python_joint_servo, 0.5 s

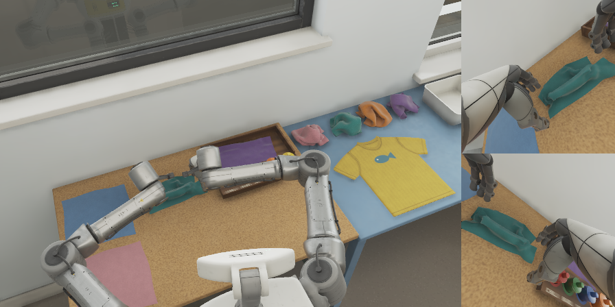R joints 81 46 -73 107 58 -80 80, 698 -79 101, -7 0 -100, 100 1 -7, 75, tips 11 5 134, 25 97 136, 7 97 135, -11 97 132. L joints 74 45 -63 105 53 -86 73, 710 105 102, -6 0 -100, -100 -1 6, 75, tips 11 -5 134, 25 -96 135, 7 -97 135, -12 -97 132. Torso joints 563. Base. Camera -301 171 1338, 64 -24 -73, -37 -93 -2
right.servo_j([1.421, 0.806, -1.278, 1.864, 1.005, -1.402, 1.391])
right.gripper.move(0.075)
right.move_thumb(0.011, 0.005, 0.134)
right.move_index(0.025, 0.097, 0.136)
right.move_middle(0.007, 0.097, 0.135)
right.move_ring(-0.011, 0.097, 0.132)
left.servo_j([1.284, 0.784, -1.092, 1.832, 0.932, -1.498, 1.275])
left.gripper.move(0.075)
left.move_thumb(0.011, -0.005, 0.134)
left.move_index(0.025, -0.096, 0.135)
left.move_middle(0.007, -0.097, 0.135)
left.move_ring(-0.012, -0.097, 0.132)
torso.move(0.563)
base.move(0.000, 0.000, 0.000)

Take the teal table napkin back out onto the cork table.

right.servo_j([1.428, 0.821, -1.260, 1.898, 1.033, -1.425, 1.403])
left.servo_j([1.295, 0.794, -1.080, 1.870, 0.963, -1.539, 1.289])
left.gripper.move(0.076)
left.move_index(0.024, -0.097, 0.135)
left.move_middle(0.007, -0.096, 0.136)
